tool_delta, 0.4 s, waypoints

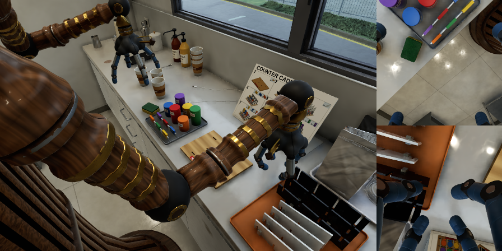R 252 620 483, 0 100 0, -8 0 100, 66, tips 0 -48 179, 38 0 179, 0 38 179, -38 0 179. L -286 459 946, 0 100 0, 54 0 -84, 195, tips 0 110 179, 110 0 179, 0 -110 179, -110 0 179. Base. Camera 1641, -6 65 76, 100 9 0

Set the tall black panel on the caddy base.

R441465509500499513469t500519500i488500500m500488500r513500500 L500500500 B500500500
